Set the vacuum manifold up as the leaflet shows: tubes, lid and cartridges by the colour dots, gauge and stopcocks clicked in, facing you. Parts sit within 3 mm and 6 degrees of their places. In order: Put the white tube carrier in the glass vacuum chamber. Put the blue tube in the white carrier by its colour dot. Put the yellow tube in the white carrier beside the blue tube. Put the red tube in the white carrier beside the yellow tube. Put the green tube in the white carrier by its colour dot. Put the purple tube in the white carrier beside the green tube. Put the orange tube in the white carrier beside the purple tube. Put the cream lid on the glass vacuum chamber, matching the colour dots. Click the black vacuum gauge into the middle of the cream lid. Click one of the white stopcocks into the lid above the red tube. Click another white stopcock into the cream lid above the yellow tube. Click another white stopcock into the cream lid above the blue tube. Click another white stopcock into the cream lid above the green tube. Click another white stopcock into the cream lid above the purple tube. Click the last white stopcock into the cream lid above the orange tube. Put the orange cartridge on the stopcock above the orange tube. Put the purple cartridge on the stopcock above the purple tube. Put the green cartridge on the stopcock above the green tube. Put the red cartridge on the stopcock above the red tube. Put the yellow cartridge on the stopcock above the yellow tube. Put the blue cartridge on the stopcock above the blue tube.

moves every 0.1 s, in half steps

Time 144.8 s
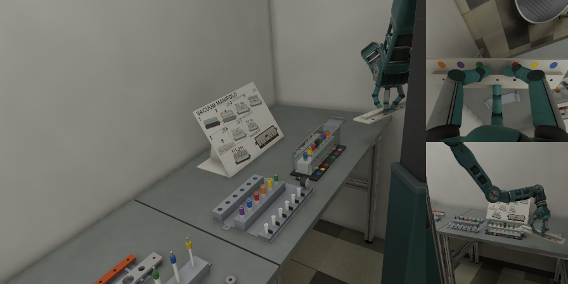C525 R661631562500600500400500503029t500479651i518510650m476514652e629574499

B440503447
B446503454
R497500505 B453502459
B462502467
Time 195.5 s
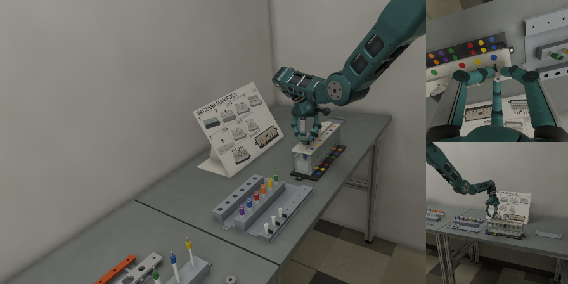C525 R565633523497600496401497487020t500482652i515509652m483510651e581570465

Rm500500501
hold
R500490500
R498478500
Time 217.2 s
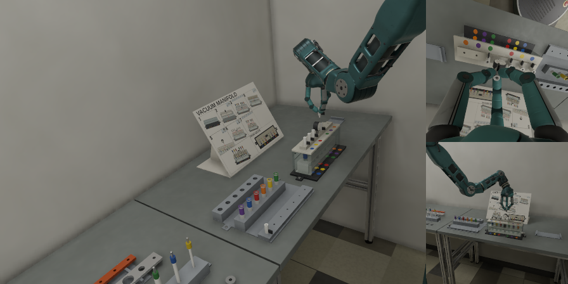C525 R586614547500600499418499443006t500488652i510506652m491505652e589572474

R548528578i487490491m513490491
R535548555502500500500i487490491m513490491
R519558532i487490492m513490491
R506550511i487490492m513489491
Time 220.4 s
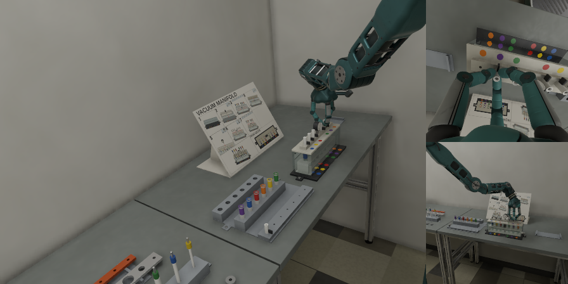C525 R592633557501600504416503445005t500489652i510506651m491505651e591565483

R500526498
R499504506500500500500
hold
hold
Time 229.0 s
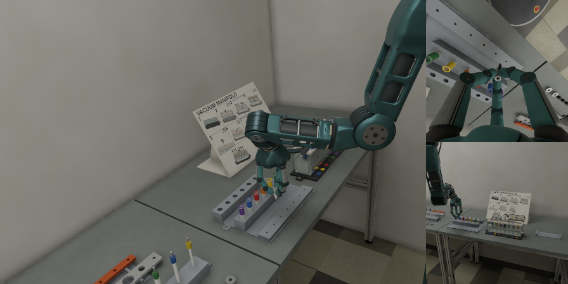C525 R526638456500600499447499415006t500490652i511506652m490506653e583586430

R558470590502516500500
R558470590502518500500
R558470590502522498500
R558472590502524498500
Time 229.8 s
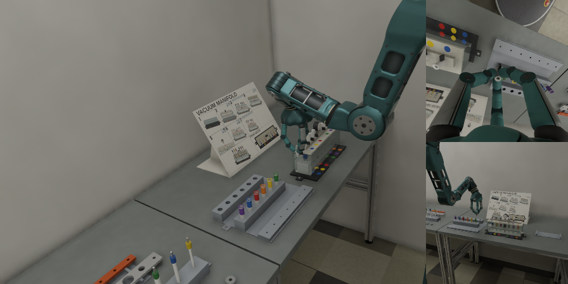C525 R553625497500600499423499437006t500491652i511506652m490506653e586585443

R558474592500516500500
R558474592
R558474592502502500500t499513493i485493491
R558476590i485493491
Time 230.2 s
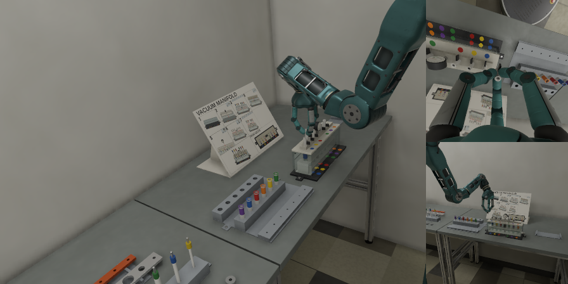C525 R566619516499600499418499443006t500491652i511506652m490506653e586582454

R558478590i485493491m518489489
R558478592t499513493i484493491m518489489
R559482594t499513493i484493491m518489488
R559486594t499513493i484493491m518489488
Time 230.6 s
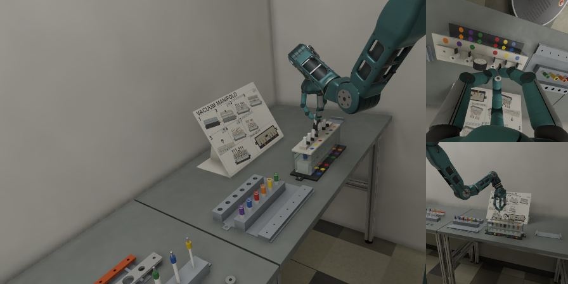C525 R579615536499600499418499443006t500491652i511506652m490506653e588576467

R558490592t499513493i484493491m518489488
R558496592t499513493i484493491m518489488
R558512590t499513493i484493491m518489488
R553530583t499513493i484493491m518489488
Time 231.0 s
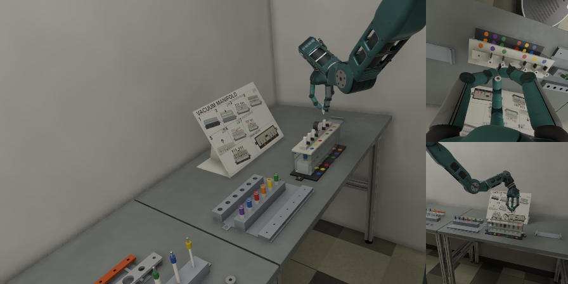C525 R591614553500600499418499443006t500491652i511506652m490506653e592566482

R537548559t499513493i484493491m518489488
R522560537t499513493i484493490m518489488
R506550515t499513493i484493490m518489488
R500532502t499513493i484493491m518489488
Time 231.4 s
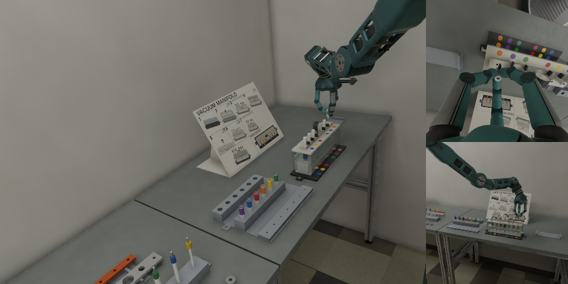C525 R599625564500600499418499443006t500491652i510506652m490506653e594559490

R498518498t499511494i487495492m516490490
R498510498t499509496i489496495m513491492
Rt499509496i489496495m513491492
Rt499509495i489496494m514491491
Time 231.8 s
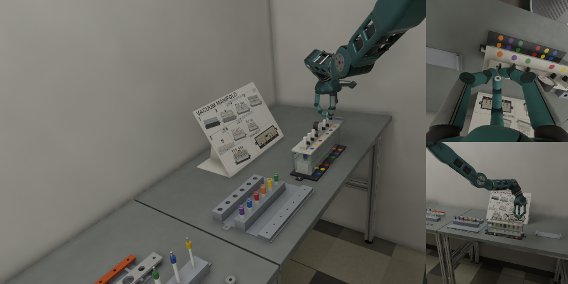C525 R598628564500600500418500443006t500490653i511506652m490506653e594559490

Rt499510495i489496494m514491491
Rt499510495i489496494m514491491
Rt499510495i489496494m514491491
Rt499510495i489496494m514491491
Rt499510495i489496494m514491491
Rt499510495i489496494m514491491
Rt499510495i489496494m514491491
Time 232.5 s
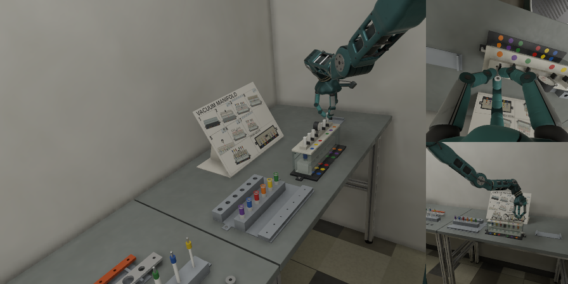C525 R598628564500600500418500443006t500490653i511506652m490506653e594559490

R502500500500494502500t499510495i489496494m514490491
R502502500502488502500t499510495i489496494m514490491
R502506500502490502500t499510495i489496494m514490491
R500508500t499510495i489496495m514490491
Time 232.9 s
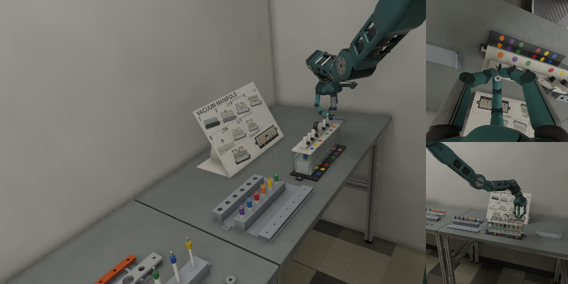C525 R599628564499600501422499438006t500490653i511506652m490506653e595561488

R500510502t499510495i489496495m514490491
R500512500t499510495i489496495m514490491
R500512500t499510495i489496494m514490491
R500512500t499510495i489496494m514490491
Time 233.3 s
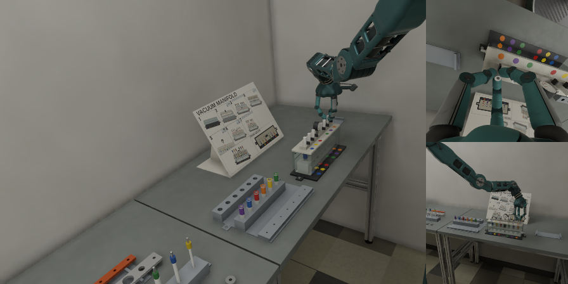C525 R599631564499600501422499438006t500490653i511506652m490506653e595560489

R500510500t499510495i489496494m514490491
R500510500t499510495i489497494m514490491
R500514500t499510495i488496494m515490491
R500516498t499511494i487495493m516489489
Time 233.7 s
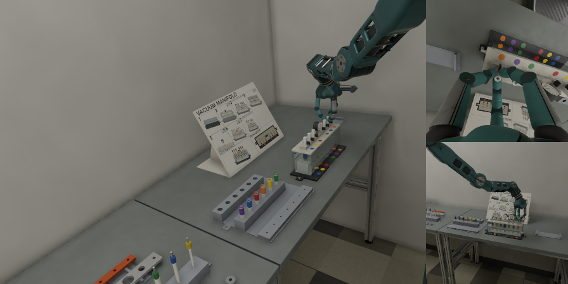C525 R599632565498600501422500438006t500490653i511506652m490506653e595559490

R500520498t499513493i485494492m517488488
R500522498t499513493i484494492m517488489
R500524498t499513493i484494492m517488489
R502526498t499513493i484494491m517488489
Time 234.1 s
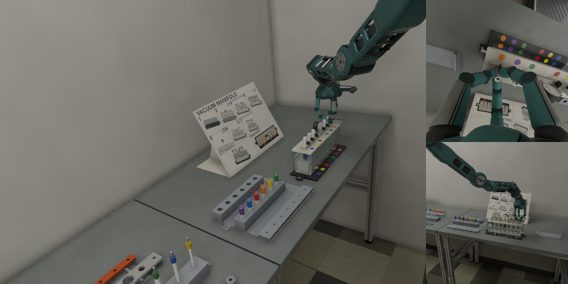C525 R599633565499600502422500438006t500491652i511506651m490506652e595558490

hold
R499504506500500500500
hold
hold
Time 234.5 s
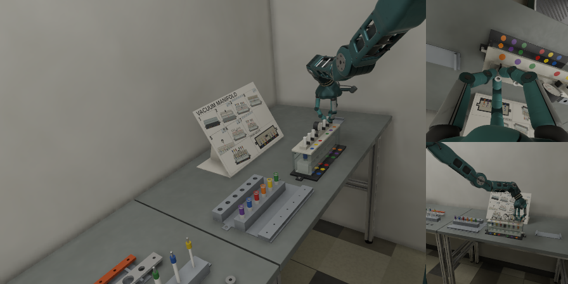C525 R598632565499600501422500438006t500491652i512507651m491505652e595559490

R501506504500500500500i483490491m517490490
hold
hold
R501502504t500508496i490494495m511494494
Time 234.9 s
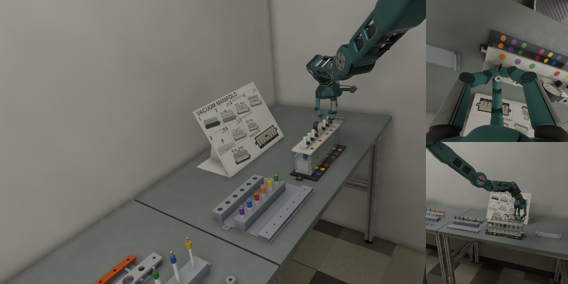C525 R599632565498600501422500438006t500491652i512507652m490506652e595558491

R501498504t500501499i498499499m502499499
Rt500499500i501500500m499500500
R499502504t500498500i501501500
Rt500498500i501501499m499501499
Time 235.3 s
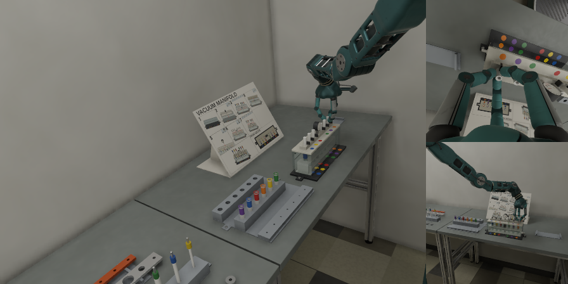C525 R599632565498600501422500438009t500490652i514508652m489506653e595559490

Rt500497500i501501499m498501499
Rt500492500i505503500m494503500
Ri506504500
Ri506504500
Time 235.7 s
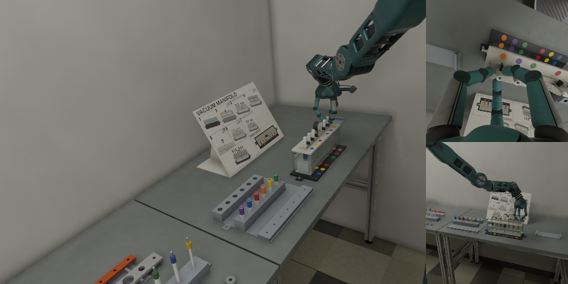C525 R598632566499600501422500438021t500482652i518510652m485509652e595559490

Ri502501500
Ri498499501
R500488500i496498501
R500474500t500497500i499499500m498501500
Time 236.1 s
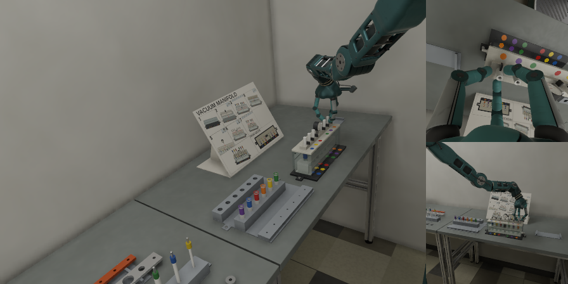C525 R598631566499600502422500438024t500481652i519511653m483510653e595559490

R497454494500498500500
R490438485500496500500m498501500
R468442464498492500500
R449458441498486500500
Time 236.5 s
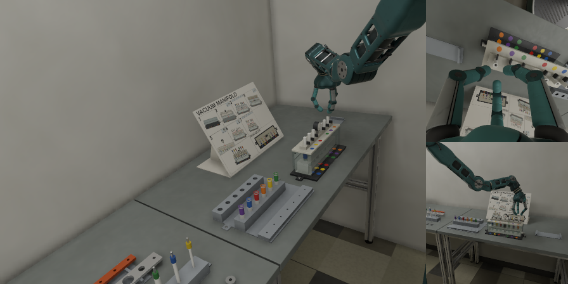C525 R595620562498600502424500436027t500478652i519511652m481511653e594564485

R434480423498482498500
R427496416498480498500
R424508414498480500500
R424516414498480500500
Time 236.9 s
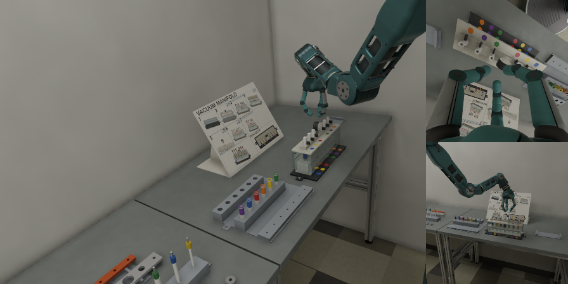C525 R582618548499600501432500427027t500478652i519511652m481511653e590575470

R427520416498480500500
R427522416498478500500
R427522416498480500500
R427524416498480500500
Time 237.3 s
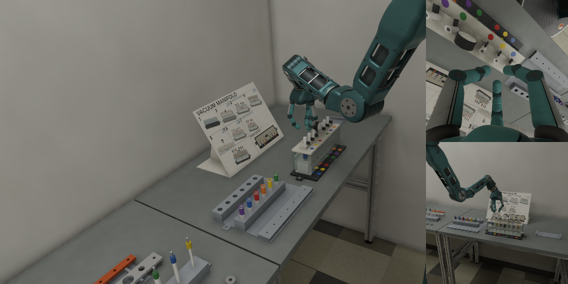C525 R566622530499600501444500417027t500478652i519511652m481511653e587581457

R427526416500480500500
R427526416500480500500
R427526416498480500500
R429526418498480500500
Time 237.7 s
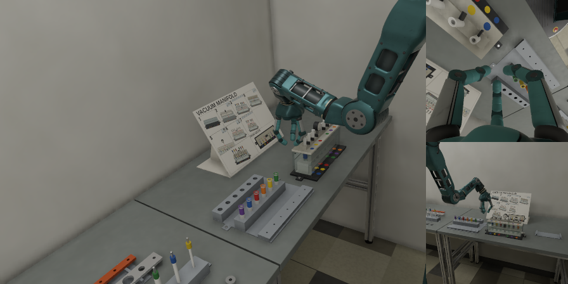C525 R548628510500600501458501409027t500478652i519511652m481511653e585584446

R429528418498480500500
R429530418498480500500
R427530418498480500500
R429530420498480500500
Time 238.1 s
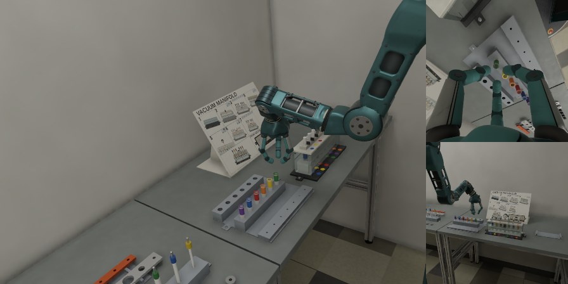C525 R533634493500600500472500404027t500478652i519511652m481511653e583585440

R432532425500482500500
R441538432500484500500
R461546453498488502500
R481548479498494502500
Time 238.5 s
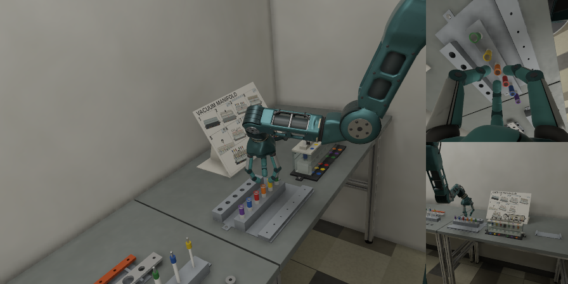C525 R521641479501600501483501401027t500478652i519511652m481511653e578584436

R493540493
R498526498
R500516502
R500508502
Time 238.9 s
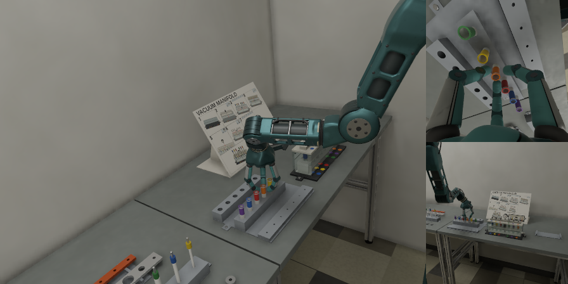C525 R519648478500600500485500401027t500478652i519511652m481511653e577584436

hold
hold
R502500502
R503500504t500502500i498499500m503498500
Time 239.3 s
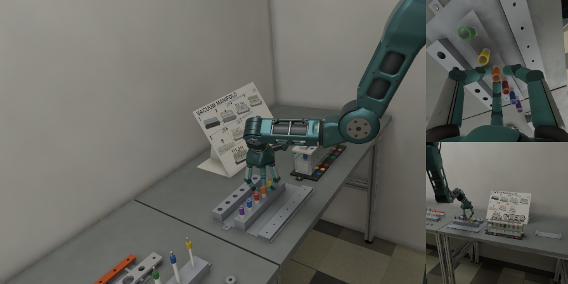C525 R519649478500600500485500401027t500478652i519511652m481511653e578584436

Rt500508500i493496500m508496500
Ri494497500m505497499
Rt500504499i495497498m506497497
Rt500501500i499499500m502499500
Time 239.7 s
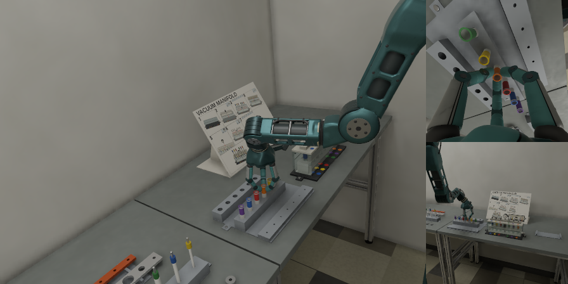C525 R519649479500600500485500401014t500485652i514508652m487507652e578584437

Rt500503500m499500500
Rt500505498i494497497m505497497
Rt500509495i488493493m512493493
R500498500t500511494i484491491m516491491
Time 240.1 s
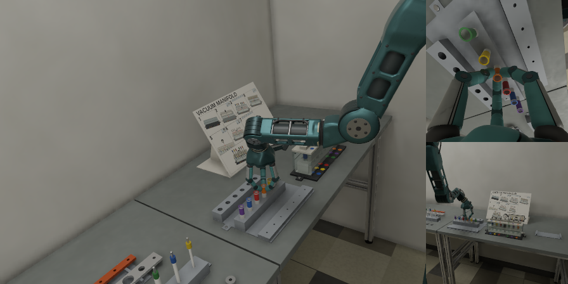C525 R519649479500600500485500401011t500487651i513507651m488507651e578584437

R500490500
R500476500m514492492
R500454500
R500434502
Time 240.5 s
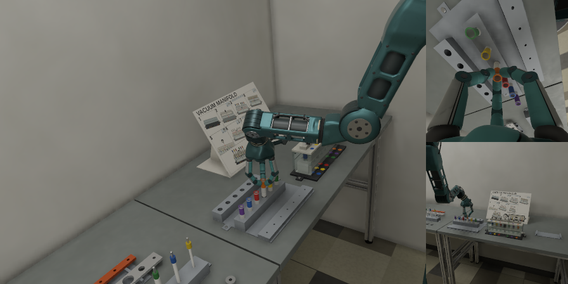C525 R519642479500600500485500401010t500487651i512507651m489506651e578584436

R505420505500502500500
R512416514500504498500
R532424536500510498500
R549438557500514500500
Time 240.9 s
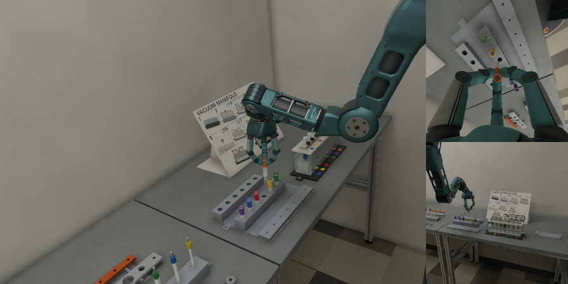C525 R524625484500600500480500402010t500487651i512507651m489506651e578583438

R561452570498518500500
R566462575498520498500
R568468577500520498500
R570472576502520498500
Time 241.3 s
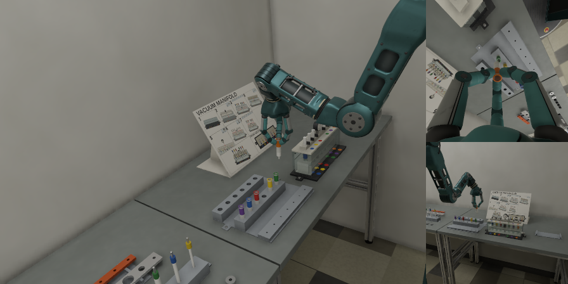C525 R539617499500600499466499406010t500487651i512507651m489506651e580583444

R568472577502520500500
R568474579502520500500
R568474579500520500500
R570476578500520498500
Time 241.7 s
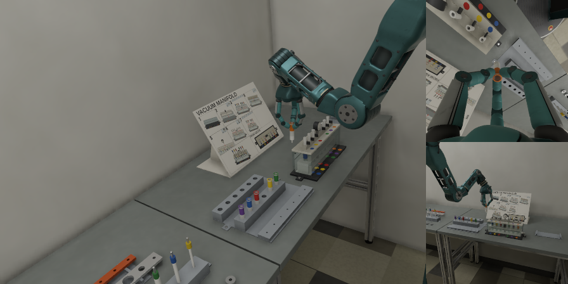C525 R554611516499600499452499412010t500487651i512507651m489506651e582581452

R570478578502520498500
R570480578502520500500
R570480578502520500500
R570480578502520498500
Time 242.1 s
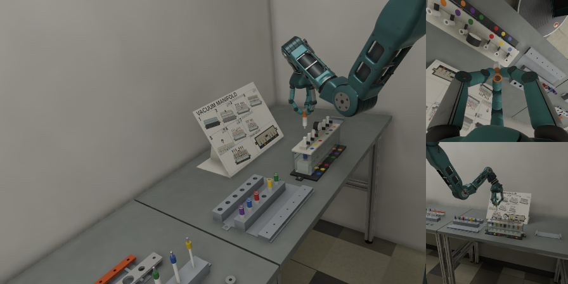C525 R569607532500600500440500420010t500487651i512507651m489506651e585578463

R570480578500522498500
R571482580500522500500
R571486580502520500500
R570488578502520500500
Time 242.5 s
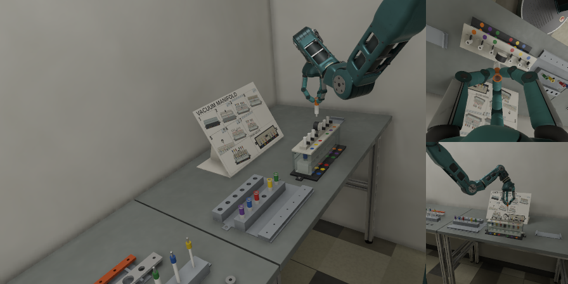C525 R583604547500600499429499429010t500487651i512507651m489506651e589570476

R570492578502520500500
R566500573502520500500
R549518555502516500500
R532530538502510500500
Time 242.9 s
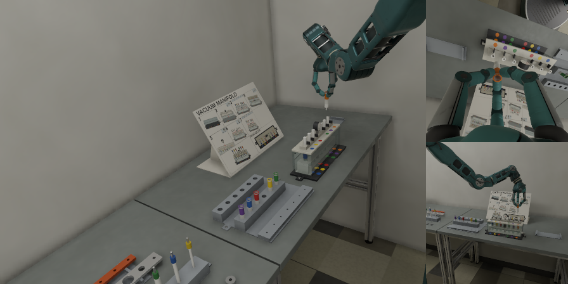C525 R597606563500600499420499440010t500487651i512507651m489506651e594561488

R515532518
R505522505
R500514498
R498508498
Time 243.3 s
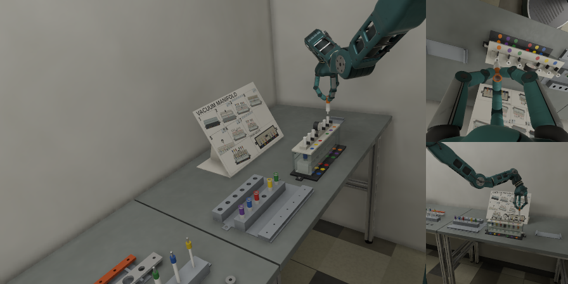C525 R599610564500600500419500441010t500487651i512507651m489506651e595560489

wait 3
R500500500
hold
hold
R500502500
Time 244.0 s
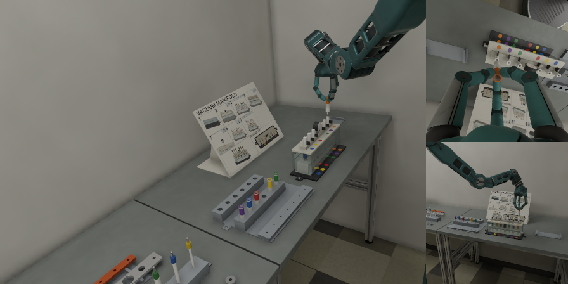C525 R598610564500600500419500441010t500487651i512507651m489506651e595560489

R502506500i485492491m513493492
R502510498500502498500
R502512498
R500510500
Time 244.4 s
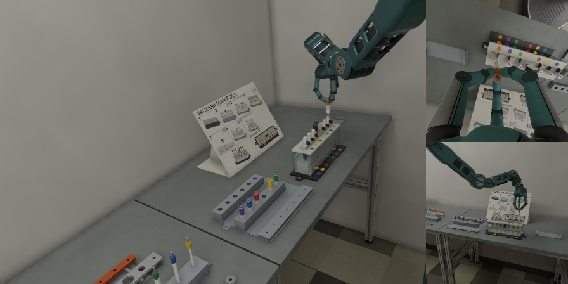C525 R599612564501600500419500442010t500487651i512507651m489507651e594560489

R500510500
R500510500
R500510500
R500510500
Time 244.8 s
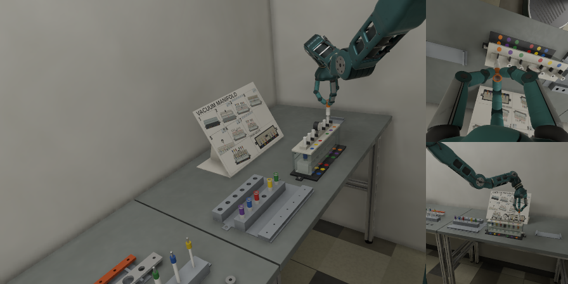C525 R599614564501600500419500442010t500487651i512507651m489506651e594560489

R500510500
R498510500
hold
hold
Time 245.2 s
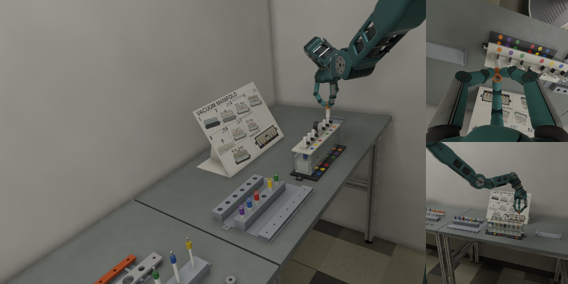C525 R598616564501600500419500442010t500487651i512507651m489507651e594560489

hold
Rt500506497i490495495m509495496
Rt500501499i497499499m502499499
Rt500499500i501500500m499500500
Rt500499500i501501500m499501500
Rt500498500i502501500m499501500
Rm499501500
Rt500498500
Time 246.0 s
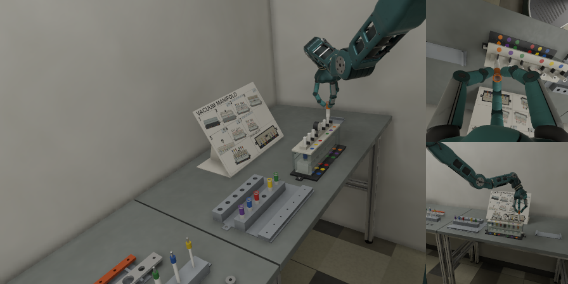C525 R598616564501600500419500442015t500484651i514508652m486508652e594560489

Rm499501500
Rt500498500i502501500m498501500
Rt500498501m498501501
Rt500498501i502501501m498501501
Rm498501501
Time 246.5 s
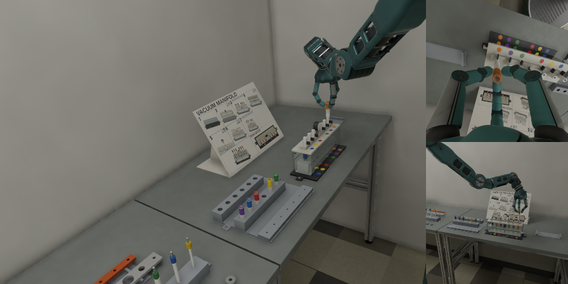C525 R598616564501600500419500442021t500481652i517510653m484509652e594560489

Rt500499500
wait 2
R500488500
R500474500t500497500i502501500m498501500
R497460496
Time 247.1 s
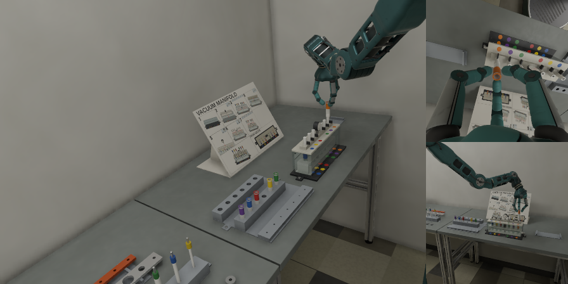C525 R598614564501600500419501442023t500480652i517510653m483510653e594560489

R492452489500498500500m498501500
R473462468500492500500
R451480445498488500500
R436498427498486500500
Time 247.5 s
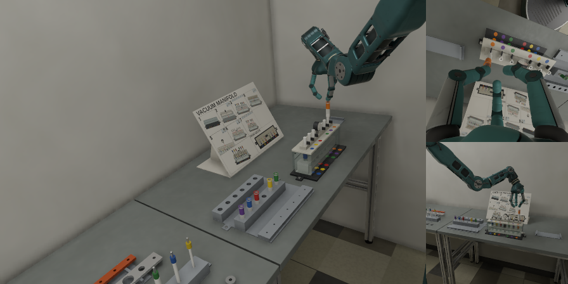C525 R593606558500600500422500438027t500478652i519511653m481511653e592565484

R429508418500484500500
R426516414500482500500
R427520416498482500500
R429522418498484500500
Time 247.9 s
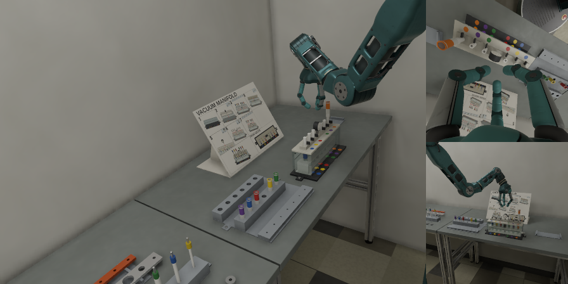C525 R577609540501600501430501429027t500478652i519511653m481511653e587574470

R429524420498484500500
R429526420498484500500
R429526420498484502500
R429526418498484502500
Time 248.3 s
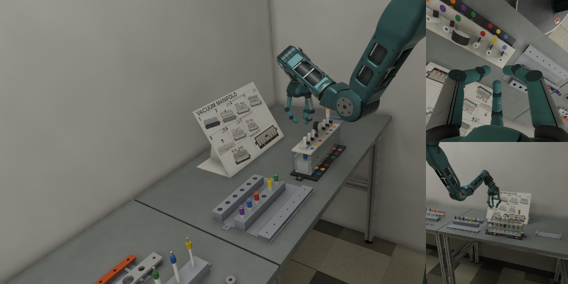C525 R562614523500600500439501421027t500478652i519511653m481511653e584580457

R429528420498484500500
R431528419500482500500
R431528419500482500500
R429528420498484502500
